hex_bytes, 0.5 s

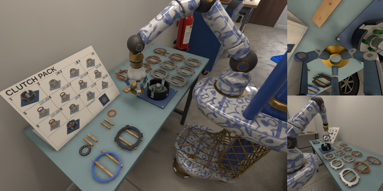R -36 523 590, -1 100 0, 94 1 -34, 32, tips 0 -23 132, 22 12 132, -21 12 132. Base. Camera 604, 0 69 72, 100 0 0

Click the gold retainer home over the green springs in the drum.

B87B9973E800800800E05800800800800800800800800800800800800
